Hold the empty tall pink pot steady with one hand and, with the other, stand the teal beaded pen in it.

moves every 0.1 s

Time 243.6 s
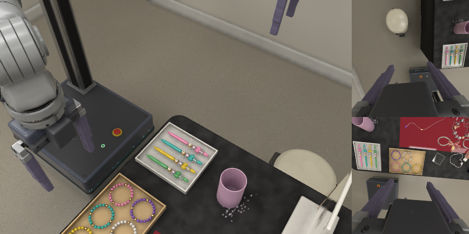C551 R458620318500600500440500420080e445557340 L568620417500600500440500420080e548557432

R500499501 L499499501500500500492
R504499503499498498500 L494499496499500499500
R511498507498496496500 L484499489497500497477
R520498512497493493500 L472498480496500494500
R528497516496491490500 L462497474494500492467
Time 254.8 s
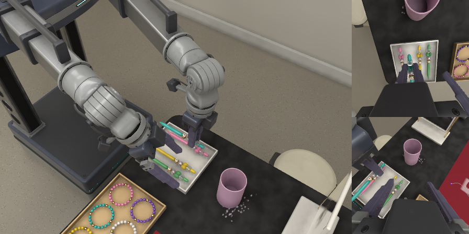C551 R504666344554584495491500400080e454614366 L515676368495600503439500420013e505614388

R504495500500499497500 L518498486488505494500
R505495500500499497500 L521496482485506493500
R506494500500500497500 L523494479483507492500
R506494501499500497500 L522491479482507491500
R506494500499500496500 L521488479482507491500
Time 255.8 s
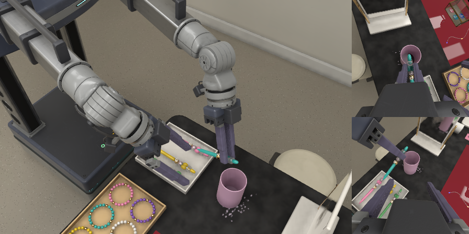C551 R510662344564577495492500400080e454614366 L535667349516585449420480443013e511614401

R505494500500500496500 L512473484482507491500
R505494500500500497500 L512471485482507491500
R505493500499500497500 L510470487483507491500
R505493500499500496500 L508468489483507492500
R505493500500500496500 L506466491482507492500
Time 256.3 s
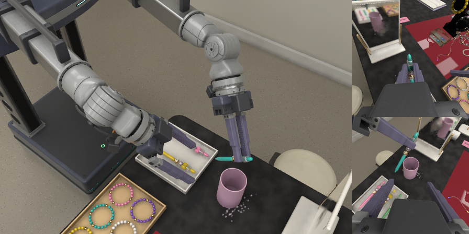C551 R513659343568573494492500400080e454613366 L540653342519564425411478459013e513613408

R505494500500500496500 L505465493482507491500
R505494500499500496500 L504464495482507491500
R505493501499500496500 L502463496483507492500
R505493501500500497500 L501461498483507492500
R505493500500500497500 L499460501483507491500
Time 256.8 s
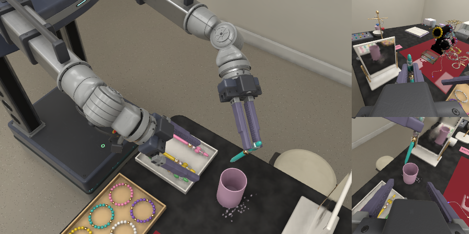C551 R515657343573568494492500400080e453614366 L542636339516536408404482476013e516614416

R505492500500500496500 L497459504483507491500
R505492500499500496500 L496459506483507491500
R505492500499500496500 L495459508482507492500
R505493501500500497500 L494460511482507492500
R504494501500500497500 L493463512484507492500
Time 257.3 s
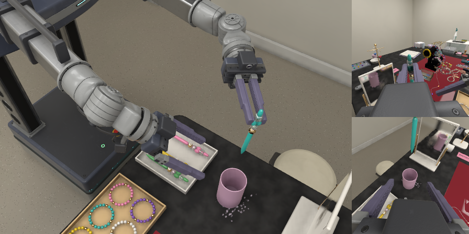C551 R518654343577564494492500400080e453613366 L541618342508506400401492492013e519613423

R503494501500500497500 L493468511486506493500
R502495500 L495475510489504495500
R501496500500500498500 L496482508492503497500
L497490505496502498500
L498495502498501499500
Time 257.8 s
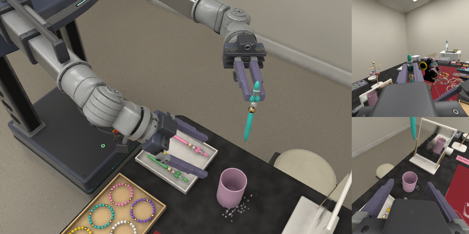C551 R519652343579561494492500400080e453613366 L538607346500490401400499500013e520613426

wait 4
R500499501
hold
hold
R500500501 L499501500
R500505501e500506501 L499505500e500506500
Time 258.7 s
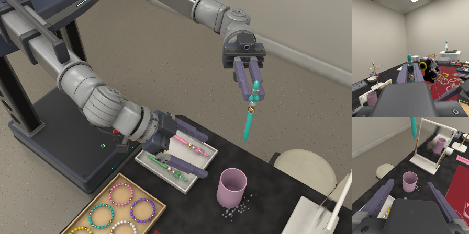C551 R519652343579561494492500400080e453614366 L538607346500489401400500500013e520614426

R499512501e500513501 L500512501e500513500
R499519501e500519501 L500519501e500519500
R500525500e501523500 L500525501e500523500
R500530500e503525500 L499530500e500525500
R500530501e503524500 L500530500e500524500
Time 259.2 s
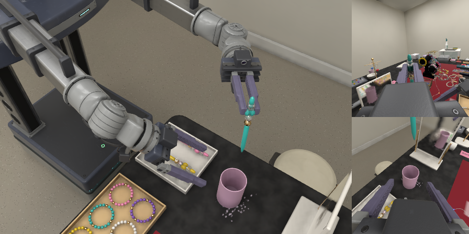C551 R519664343578562494492500400080e454623366 L538619346500491400400500500013e520623426

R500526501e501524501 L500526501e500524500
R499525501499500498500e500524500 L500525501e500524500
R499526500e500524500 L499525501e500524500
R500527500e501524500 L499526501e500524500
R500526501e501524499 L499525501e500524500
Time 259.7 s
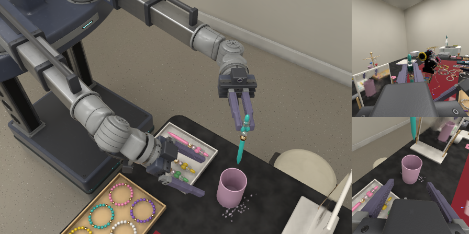C551 R519676343578563494492499400080e454636366 L538632346500491400400500500013e520636426

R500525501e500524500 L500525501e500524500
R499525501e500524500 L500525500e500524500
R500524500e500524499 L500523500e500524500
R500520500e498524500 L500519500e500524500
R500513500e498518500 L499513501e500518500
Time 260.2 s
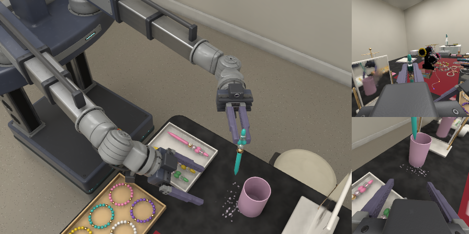C551 R519688343579561493492499400080e454648366 L538643346500489401400500500013e520648426

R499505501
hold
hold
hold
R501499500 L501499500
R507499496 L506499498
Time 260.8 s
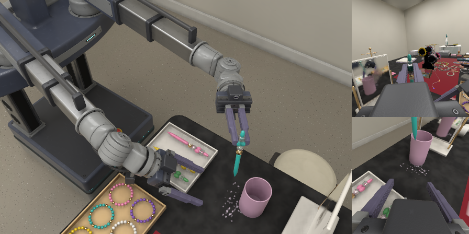C551 R519689343579561493492499400080e453650366 L538644346500489401400500500013e520650426

R515499492 L512499495
R526499488501500500500 L519500492500500500500
R533500488 L523500490
R537500489 L523500491
R538499491 L520500492
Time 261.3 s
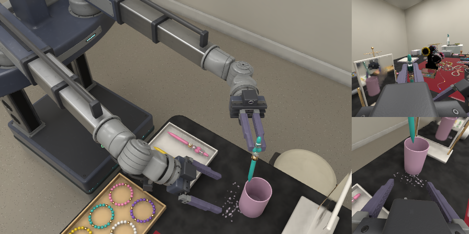C551 R532689338578562494492500400080e466650360 L547644342500490401400500500013e529650422

R539498493 L515499494500499500500
R538498494 L510499496
R534498495 L505498498
R529498497
R522498498
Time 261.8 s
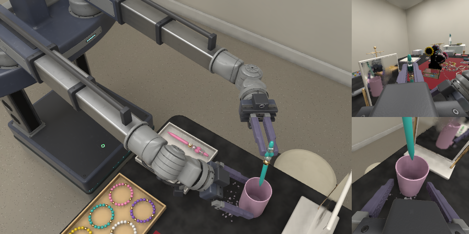C551 R550689335579561494492500400080e482650356 L552644340501489401400500499013e533650419

R516498499
R508498500
hold
hold
R499498501500500500480
hold
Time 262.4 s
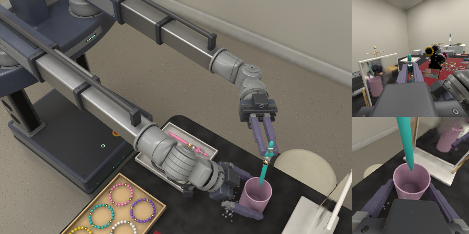C551 R555689335579561494492500400080e487650355 L552644340501489401400500499013e533650419

hold
hold
hold
hold
R500498500500500500493
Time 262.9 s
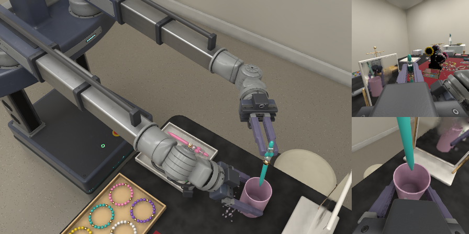C551 R555689335579561494492500400064e487650355 L552644340501489401400500499013e533650419

hold
hold
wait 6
L499505498504501499500
L499514494507501499500
L499523490512500500500
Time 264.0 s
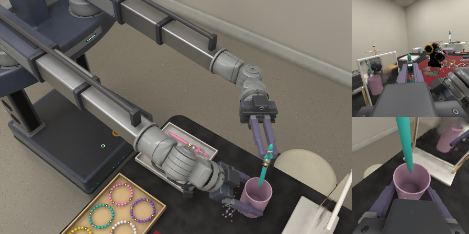C551 R555689335579561494492500400063e487650355 L552647339500494400400500500013e534650419

L499529487514500500500
R499498501 L500532486516500500500
L501532486516500500500
L500529487515499500500
L499525489513500500500
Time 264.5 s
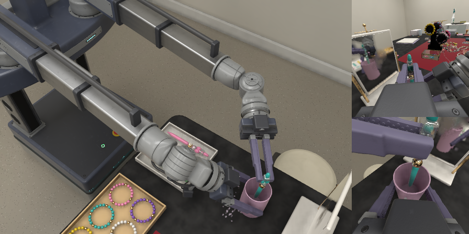C551 R555689335579561494492500400063e486650355 L552662332500518402400500500013e534650411

L499519492510500500500
L500514494508500500500
L500510496506500500500
L499507497505500500500
hold
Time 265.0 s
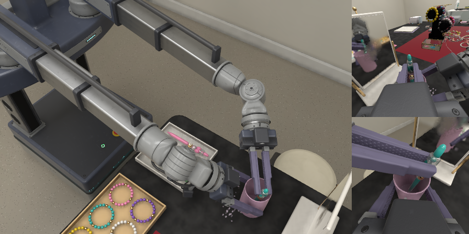C551 R555689335579561494492500400063e486650355 L552670328500531405400500500013e534650406

L499499500
hold
hold
L500498501500500499517
hold
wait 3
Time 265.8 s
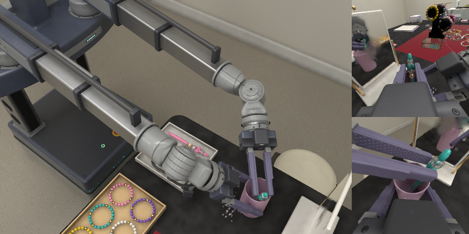C551 R555689335579561494492501400063e487650355 L552670328501531405400501499026e534650406

hold
L499498500
hold
L499498505
L499496514
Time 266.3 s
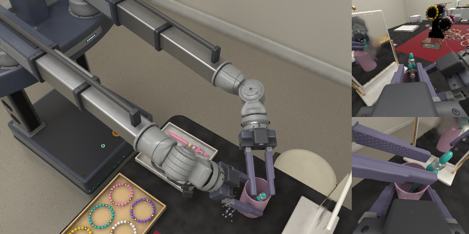C551 R555689335579561494492501400063e486650355 L552670329501531405400501499030e534650406

R500498501500500501517 L500495525499500500500
L500493535498500500500
L500492541497500500500
L499493542497500500500
L499493539497500500500
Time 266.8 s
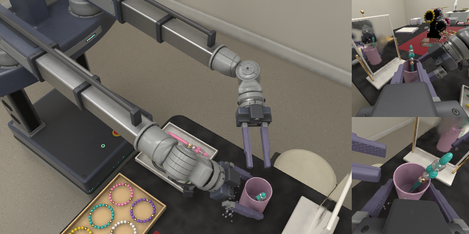C551 R555689335578562494492501400080e487650355 L552668347501528404400501499030e533650422

L499494535497500500500
R494498501500500499500 L500494528
R484496501499500498500 L499496520498500500500
R471494502499500497500 L500496513
R461492504499500496500
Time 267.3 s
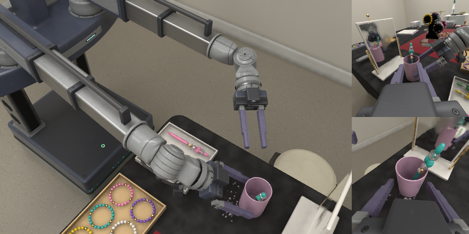C551 R547688335580560494492500400080e481650356 L552666358501525403400500499030e532650434

R458491505500500496500
R461492504500500496500 L499499500
R469493503499500496500
R477494502
R485496502500500498500 L499499501
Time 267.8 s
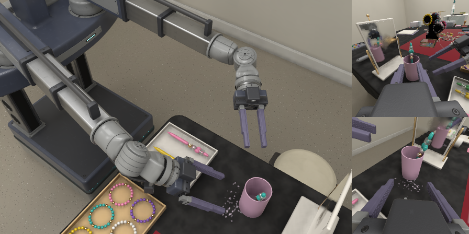C551 R531685337583555493492500400080e463650359 L552666358501525403400501499030e532650435

hold
hold
hold
hold
hold
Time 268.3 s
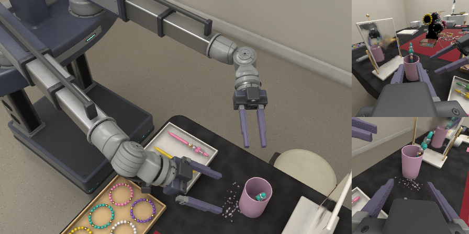C551 R530684337583555493492500400080e461650359 L552666358501525403400501499030e532650435

hold
hold
hold
hold
hold
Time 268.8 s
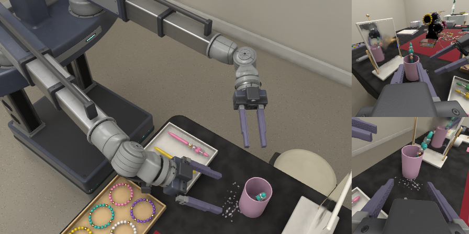C551 R530684337583555493492500400080e461650359 L552666358501525403400501499030e532650435

done
